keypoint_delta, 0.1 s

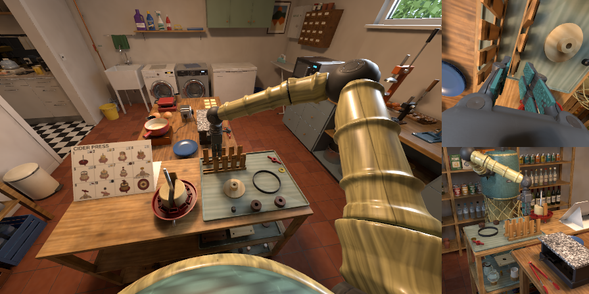R -25 565 630, 0 100 0, 14 0 -99, 27. Base. Head -8 40. Camera 742, 0 64 77, 100 0 0

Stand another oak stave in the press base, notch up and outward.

R500502499501500500501501500 B500500500 E501500
